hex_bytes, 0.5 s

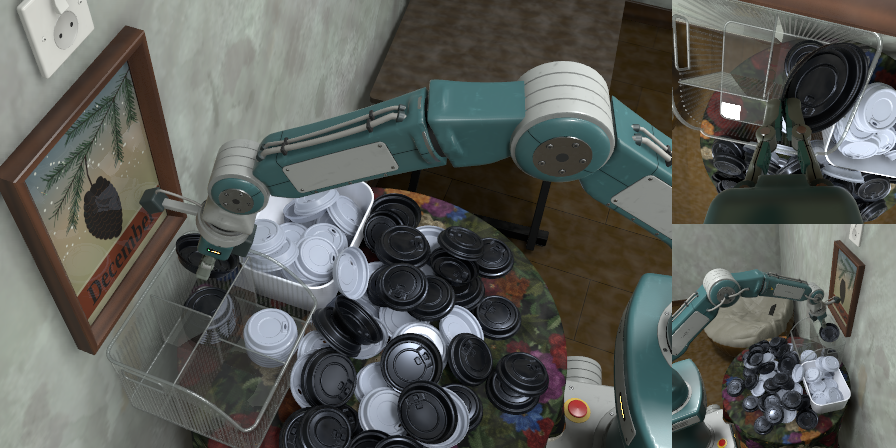R -180 914 643, -34 94 2, 14 3 99, 2. Base. Camera 1121, 0 79 62, 100 1 0

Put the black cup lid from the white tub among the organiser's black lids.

7BC838A8F800800800FFF800800800
